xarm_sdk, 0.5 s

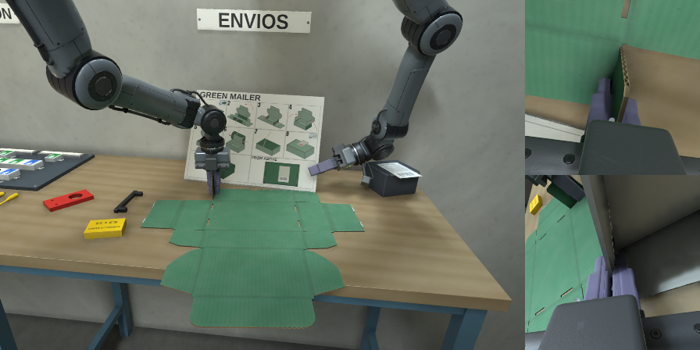R 320 -404 61, 31 86 -40, 75 -48 -46, 7. L 383 -110 18, 4 -3 -100, 37 93 -1, 7. Base. Camera -491 109 435, 85 -36 -38, -38 -92 3
right.set_servo_cartesian([320.2, -404.0, 60.8, -131.0, -52.5, 15.0])
right.set_gripper_position(64)
left.set_servo_cartesian([382.8, -110.2, 17.7, -179.2, 2.6, 158.6])
left.set_gripper_position(60)
base.move(0.0, 0.0, 0.0)

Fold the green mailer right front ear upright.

right.set_servo_cartesian([317.8, -402.0, 59.2, -130.8, -52.3, 14.8])
right.set_gripper_position(3)
left.set_servo_cartesian([383.8, -107.9, 10.8, -179.9, 3.0, 158.0])
left.set_gripper_position(2)
base.move(-0.1, 0.0, 0.0)
